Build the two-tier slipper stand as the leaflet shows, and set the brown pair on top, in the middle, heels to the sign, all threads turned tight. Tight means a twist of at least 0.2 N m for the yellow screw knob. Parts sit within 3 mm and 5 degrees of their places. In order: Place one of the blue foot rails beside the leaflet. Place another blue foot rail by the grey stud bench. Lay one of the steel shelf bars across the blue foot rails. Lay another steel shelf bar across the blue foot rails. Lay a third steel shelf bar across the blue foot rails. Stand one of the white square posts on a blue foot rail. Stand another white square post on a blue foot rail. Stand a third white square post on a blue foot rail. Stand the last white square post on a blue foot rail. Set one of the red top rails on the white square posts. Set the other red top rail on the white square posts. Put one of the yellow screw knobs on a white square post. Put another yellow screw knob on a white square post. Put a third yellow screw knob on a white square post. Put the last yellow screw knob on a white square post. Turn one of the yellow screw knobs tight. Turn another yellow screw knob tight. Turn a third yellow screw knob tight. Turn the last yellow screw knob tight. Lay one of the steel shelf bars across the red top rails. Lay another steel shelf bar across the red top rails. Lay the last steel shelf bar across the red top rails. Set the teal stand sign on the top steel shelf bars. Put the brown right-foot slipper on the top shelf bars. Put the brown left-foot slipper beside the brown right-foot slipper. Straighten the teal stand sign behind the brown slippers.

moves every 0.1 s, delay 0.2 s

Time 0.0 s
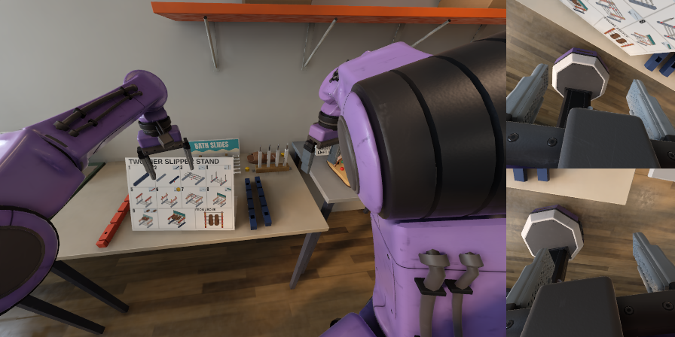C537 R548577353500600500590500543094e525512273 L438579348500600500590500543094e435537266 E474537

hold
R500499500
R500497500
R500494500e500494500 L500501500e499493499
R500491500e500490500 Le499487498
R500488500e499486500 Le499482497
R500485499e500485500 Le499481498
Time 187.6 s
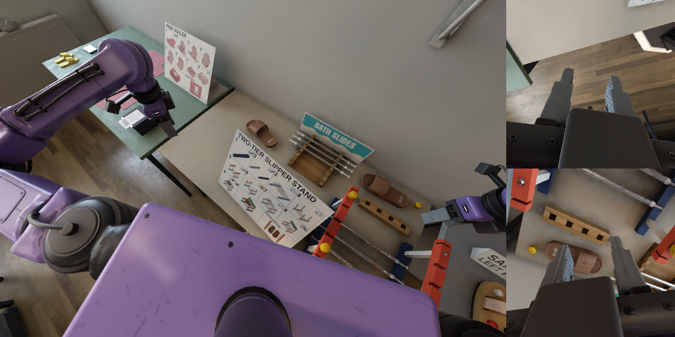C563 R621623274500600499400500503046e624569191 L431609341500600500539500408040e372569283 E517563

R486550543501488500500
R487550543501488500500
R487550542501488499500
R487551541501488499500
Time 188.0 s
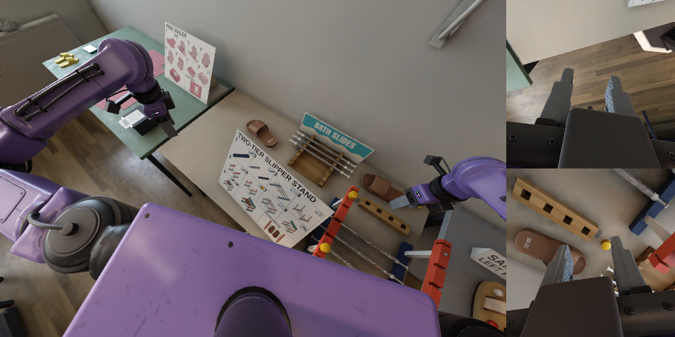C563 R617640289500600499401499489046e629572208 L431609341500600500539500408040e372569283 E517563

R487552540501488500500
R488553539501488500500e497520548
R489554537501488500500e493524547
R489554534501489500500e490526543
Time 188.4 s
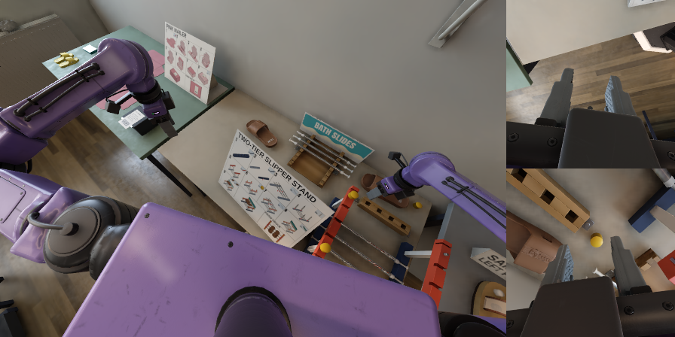C563 R613658303500600499403500475046e630576226 L431609341500600500539500408040e372569283 E517563

R492550525501491500500
R495543515501493500500
R498528506
R499514502
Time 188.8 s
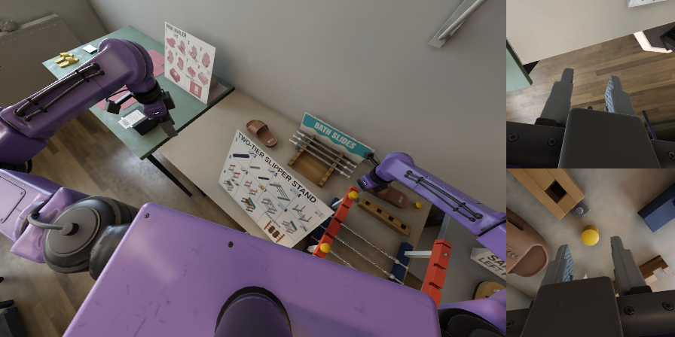C563 R610677312500600499407499463046e627584238 L431609341500600500539500408040e372569282 E517563

hold
hold
hold
R501508501
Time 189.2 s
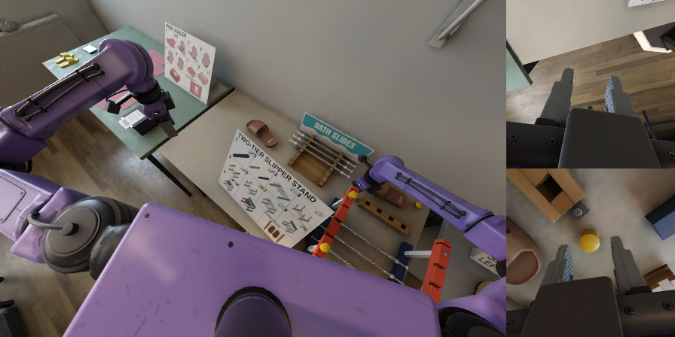C563 R609679313500600500407500463046e626586240 L431609341500600500539500408040e372569283 E517563

R502516501
R502521500
R501519500
R500513500
hold
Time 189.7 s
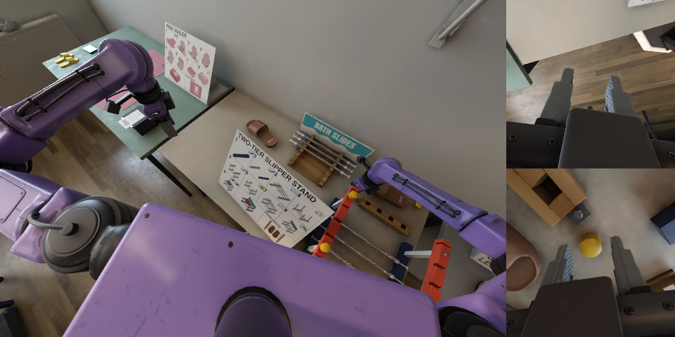C563 R610684313500600500407500463046e625588242 L431609341500600500539500408040e372569283 E517563

hold
hold
R500500500500500500466
hold
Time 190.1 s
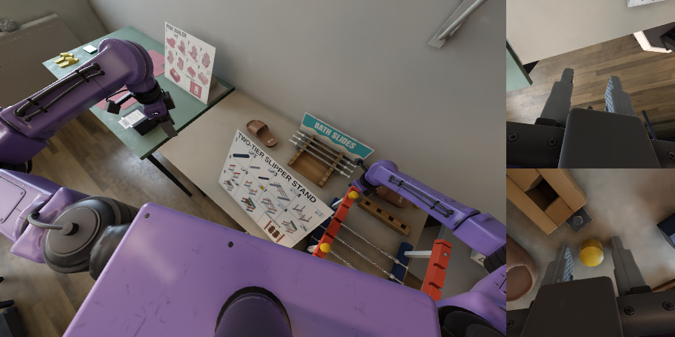C563 R610687313500600500407500463046e625589242 L431609341500600500539500408040e372569283 E517563

hold
hold
R500498500
R500488499500502500500
R501476498500505500500e505493489
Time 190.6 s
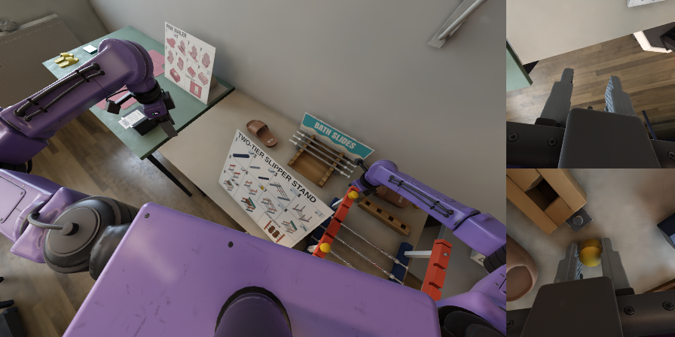C563 R610687313500600500407500463026e625589242 L431609341500600500539500408040e372569283 E517563

R504461492500510500500
R509451484500515500500
R515446473500519500500
R519447464500522500500
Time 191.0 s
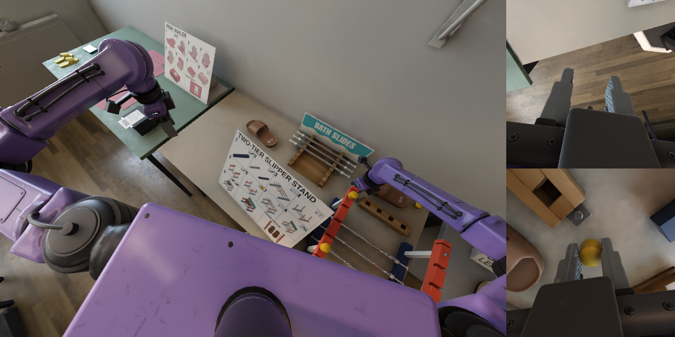C563 R611678311500600500405500470026e627584236 L431610341500600500539500408040e372569282 E517563

R522452457499522500500
R525456453499523500500
R526461449499522500500
R528464447499523501500
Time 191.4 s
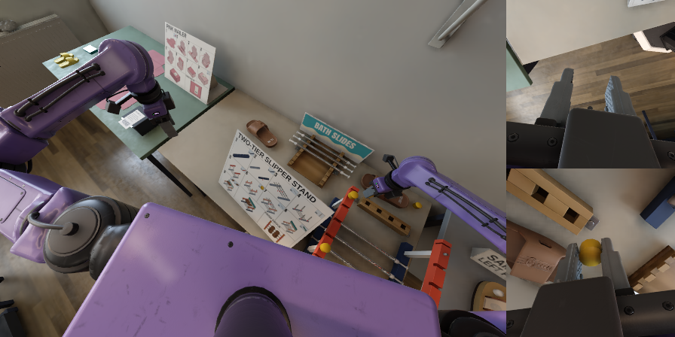C563 R617660300500600501400500494026e630576219 L431610341500600500539500408040e372569283 E517563

R528467445499522501500
R529469445499523500500
R529471444499522500500
R530473443499523500500e475488446
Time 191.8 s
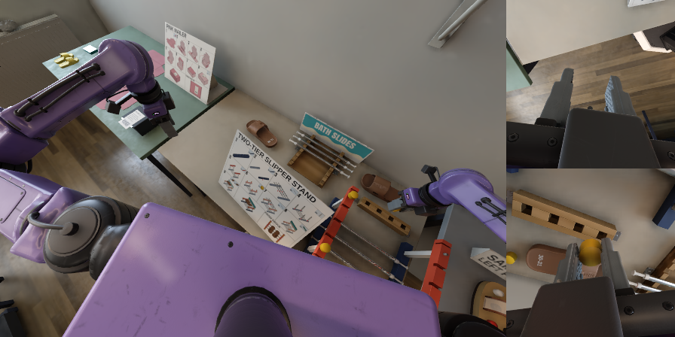C563 R626648282500600501402500520026e627571198 L431609341500600500539500408040e372569283 E517563

R530474443500522500500
R530476443499522500500
R527480449499520500500
R523484457499516500500
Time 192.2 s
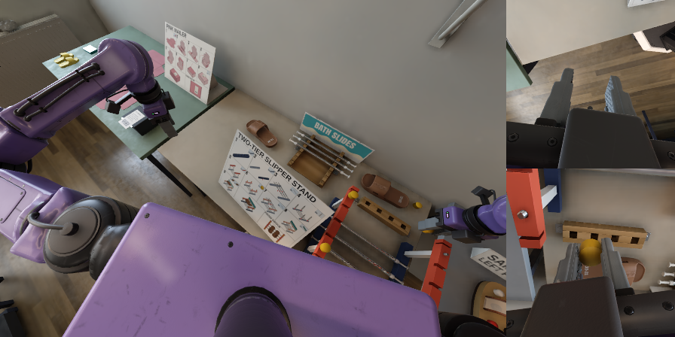C563 R637638263500600501411500545026e618567180 L431609341500600500539500408040e372569283 E517563

R515491473500510500500
hold
hold
hold
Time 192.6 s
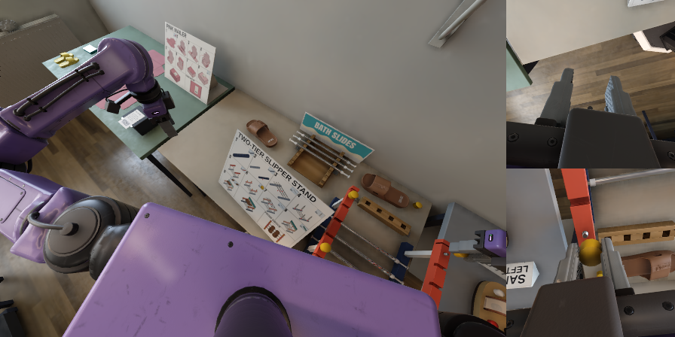C563 R644633249500600500420500560026e612565172 L431609341500600500539500408040e372569283 E517563

R500500500
hold
R500505500
R501514501500501500500
